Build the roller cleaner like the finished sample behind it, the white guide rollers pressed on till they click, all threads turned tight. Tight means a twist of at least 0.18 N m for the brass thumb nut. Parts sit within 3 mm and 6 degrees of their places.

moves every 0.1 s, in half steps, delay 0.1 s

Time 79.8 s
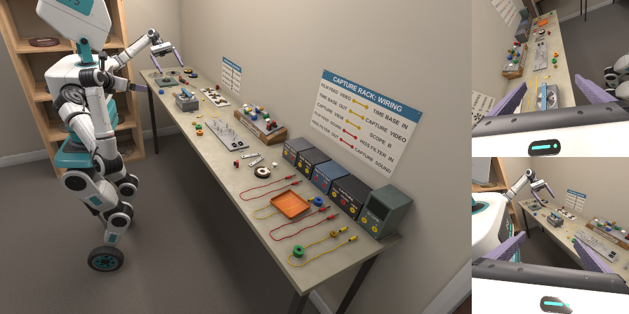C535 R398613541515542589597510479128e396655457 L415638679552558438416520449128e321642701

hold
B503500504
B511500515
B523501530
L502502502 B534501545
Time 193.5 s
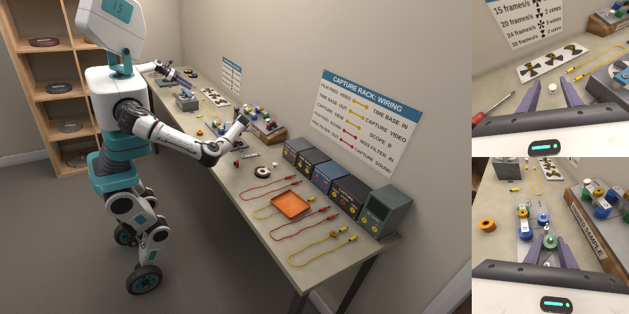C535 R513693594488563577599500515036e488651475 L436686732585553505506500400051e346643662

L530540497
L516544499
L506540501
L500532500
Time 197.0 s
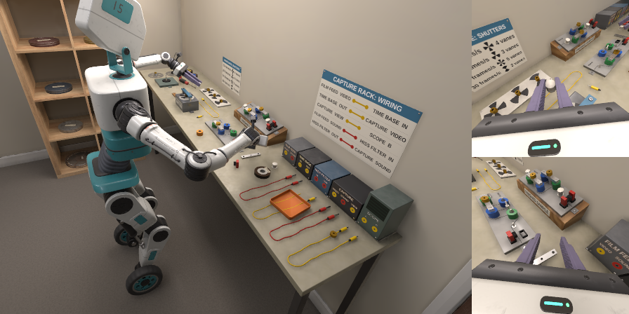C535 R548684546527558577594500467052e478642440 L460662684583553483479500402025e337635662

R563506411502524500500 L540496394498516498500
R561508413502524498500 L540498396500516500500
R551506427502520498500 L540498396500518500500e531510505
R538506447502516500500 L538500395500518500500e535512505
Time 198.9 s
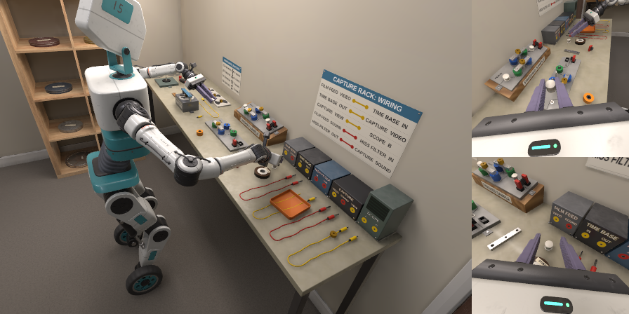C535 R564686524543556571585500448052e473641433 L482662624572553456448500415025e361645662

R514528522
R511538520
R507540509
R503536504
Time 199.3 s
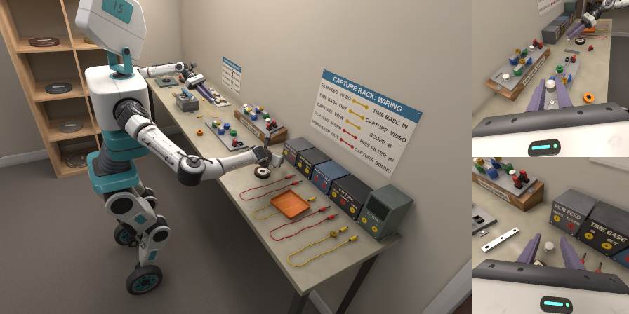C535 R566692527543556571585500448052e476645438 L482662625572553456448500415025e361645662

R500530502
R500518500
hold
hold
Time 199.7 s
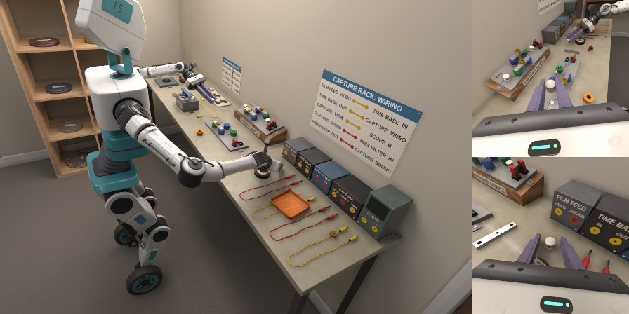C535 R566698528543556571585500448052e476647439 L482662624572553456448500415025e361645662

R500500500500500500460
R500500500500500500460
R500500500500500500460
R500500500500500500460
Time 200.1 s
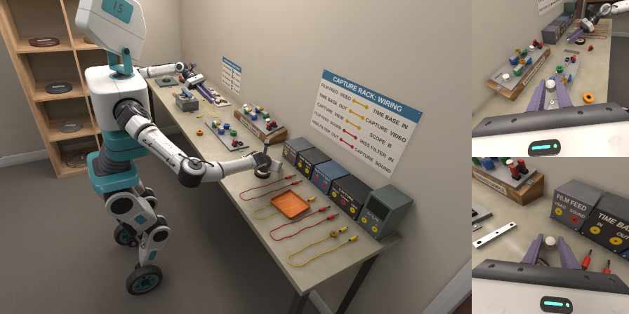C535 R566698528543556571585500448025e476647439 L482662624572553456448500415025e361645662

hold
hold
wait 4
R498468502
R493440507500498500500
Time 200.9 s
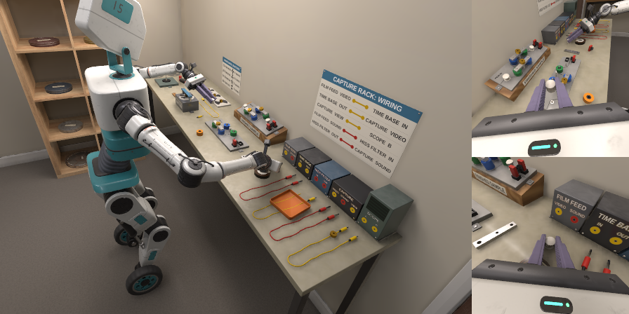C535 R566695528543556571585500448024e476646438 L483662624572553456448500415025e361645662

R474432528498490500500
R450444555500482500500
R433464573500476500500
R424482581500474500500
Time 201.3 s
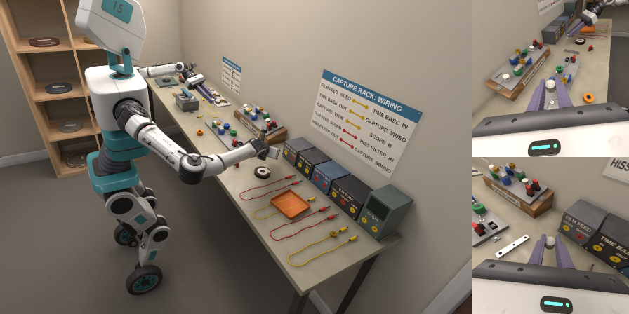C535 R554683540533556576592499460024e477642438 L482662624572553456448500415025e361645662

R420488586502472500500e513500518
R418490586502472500500e516502524
R418492586500472500500
R418496586500472502500
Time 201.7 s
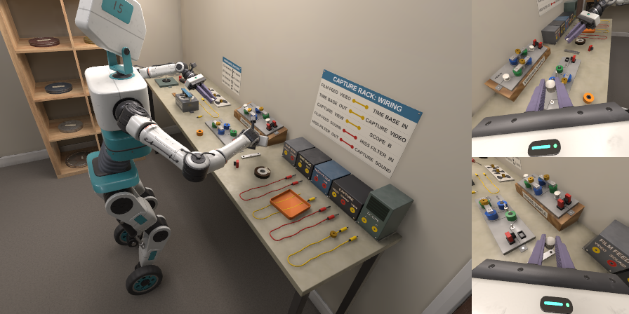C535 R537681559517556581598499480024e480643443 L482662624572553456448500415025e361645662

R418498584500472502500
R420502584502472500500
R423510579502472500500
R430518572500476500500
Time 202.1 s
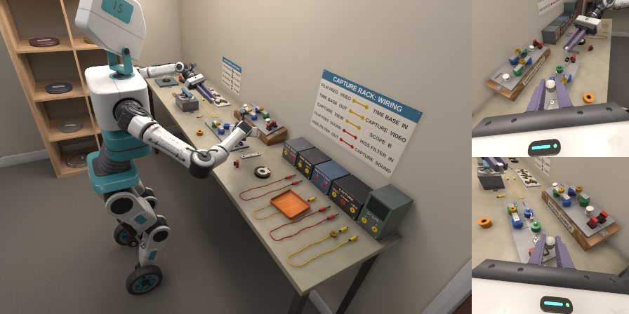C535 R522682575502555583600500498024e484647453 L482662624572553456448500415025e361645662

R451528548500484500500
R475532524500492500500
R493522507
hold
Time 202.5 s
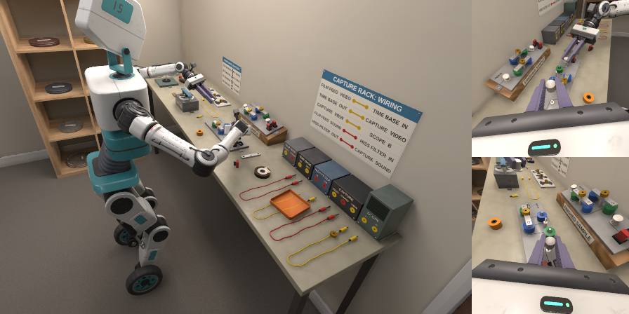C535 R515687582495555583600500506024e485650458 L482662624572553456448500415025e361645662

R500500500
hold
hold
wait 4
R502502500
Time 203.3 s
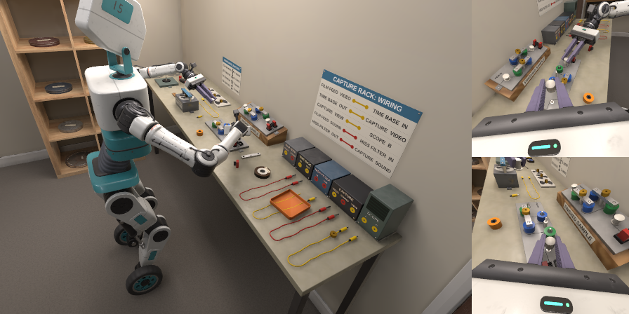C535 R515687582495555583600500506024e485650458 L482662624572553456448500415025e361645662

R502506498
R500510498
R500512500
R500510500
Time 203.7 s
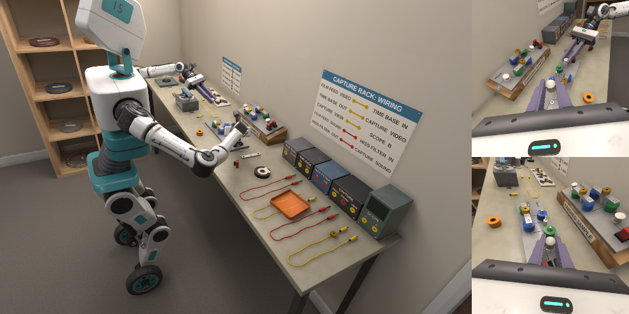C535 R515689581495555583600500506024e484651458 L482662624572553456448500415025e361645662

R500510500
R500510500
R500512500
R500510500
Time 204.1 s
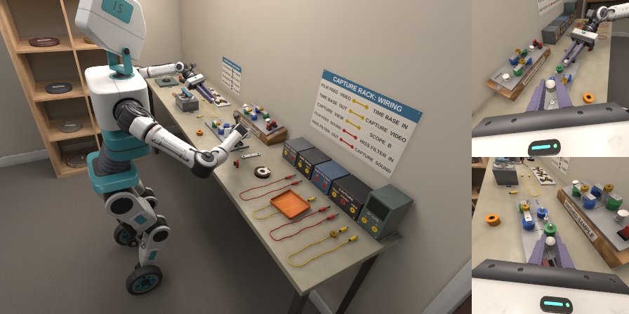C535 R515692581495555583600500506024e484652458 L482662624572553456448500415025e361645662

R500510500
R500508500
hold
hold
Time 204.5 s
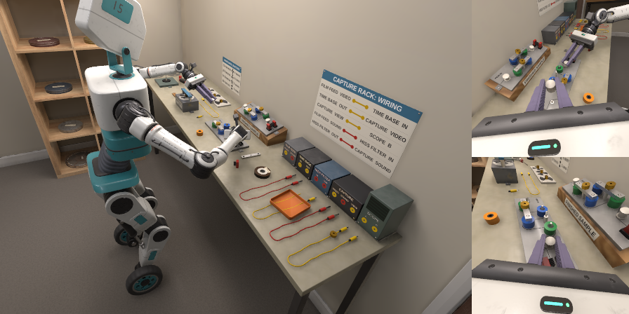C535 R515693581495555583600500506024e484653459 L482662624572553456448500415025e361645662

R500508498
R500516498
R500522498
R499530496
R499536496
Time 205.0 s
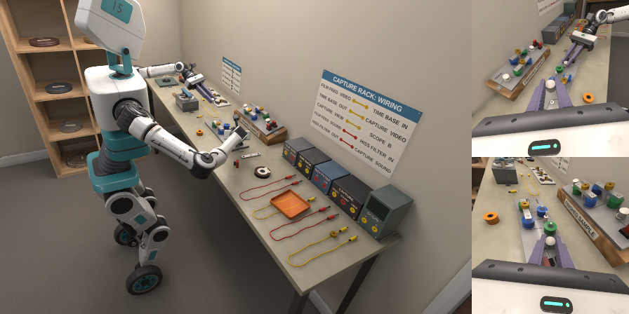C535 R515693581495554584600499506024e483654458 L482662624573553456448500415025e361645662

R499544494
R501552494
R501556494
R501558492
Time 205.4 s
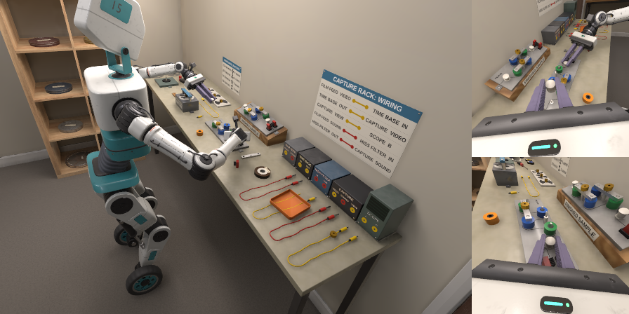C535 R515693581495552586600499506024e482655458 L482661624573553456448500415025e361645662

R501558492488500502500
hold
hold
R501548494
